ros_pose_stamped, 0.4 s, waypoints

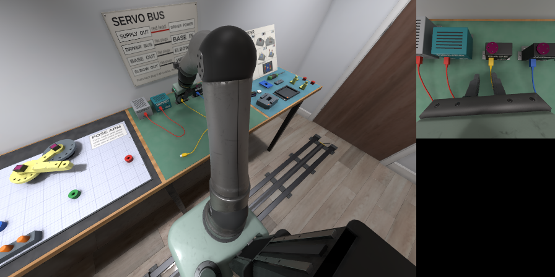R 595 -147 74, 43 5 -90, 11 -99 0, 27. Camera -6 106 526, 51 -36 -78, -58 -82 0
pose: {position: {x: 0.5947, y: -0.1466, z: 0.0738}, orientation: {x: -0.974, y: -0.056, z: -0.220, w: 0.013}}
gripper: {position: 0.0268}

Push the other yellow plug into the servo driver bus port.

pose: {position: {x: 0.4730, y: -0.0892, z: 0.0735}, orientation: {x: -0.934, y: -0.288, z: -0.204, w: 0.063}}
